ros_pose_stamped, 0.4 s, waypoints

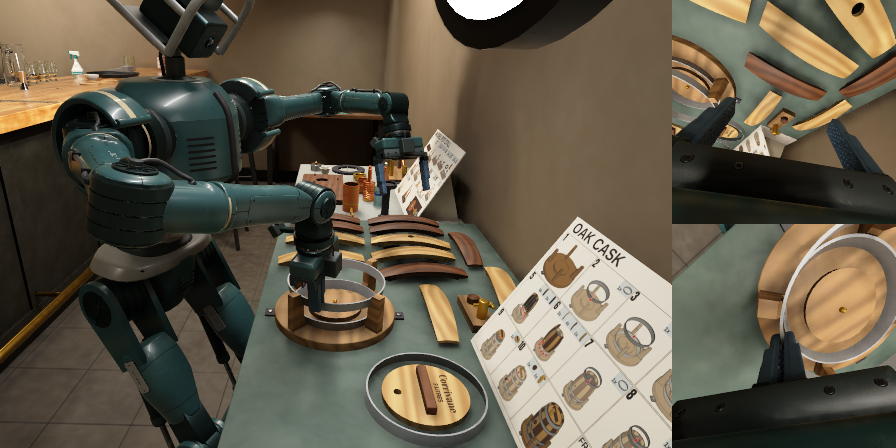R 397 -101 82, -1 16 -99, -2 99 16, 3. L 445 305 204, 30 -30 -90, 71 71 0, 110. Base. Camera 705 -790 531, -35 87 -36, 92 38 4
right_pose: {position: {x: 0.3972, y: -0.1012, z: 0.0820}, orientation: {x: 0.009, y: -0.997, z: -0.079, w: 0.005}}
right_gripper: {position: 0.0035}
left_pose: {position: {x: 0.4450, y: 0.3050, z: 0.2036}, orientation: {x: 0.374, y: 0.901, z: -0.085, w: 0.203}}
left_gripper: {position: 0.1100}
base: {forward: 0.0000, left: 0.0000, turn_left: 0.000}

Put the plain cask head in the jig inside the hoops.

right_pose: {position: {x: 0.3975, y: -0.1022, z: 0.0843}, orientation: {x: 0.009, y: -0.997, z: -0.081, w: 0.007}}
right_gripper: {position: 0.0337}
left_pose: {position: {x: 0.4450, y: 0.3050, z: 0.2035}, orientation: {x: 0.374, y: 0.901, z: -0.084, w: 0.203}}
base: {forward: -0.0001, left: -0.0001, turn_left: 0.000}
